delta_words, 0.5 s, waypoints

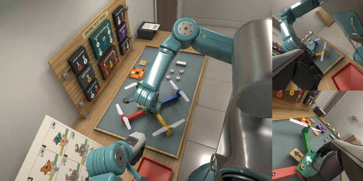R -4 714 527, 0 100 2, 33 -2 94, 77, tips 16 1 125, 21 93 126, 4 93 125. L -56 595 238, 0 100 0, -40 0 -92, 0, tips 21 -44 80, 17 -47 124, 6 -43 74. Base. Camera 778, -8 75 66, 99 11 0

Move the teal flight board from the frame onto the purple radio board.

R up 7 close 15t500503500i500499500m500497500 L right 0 tipaway 0t501500499i499499501m500500500 B500500500
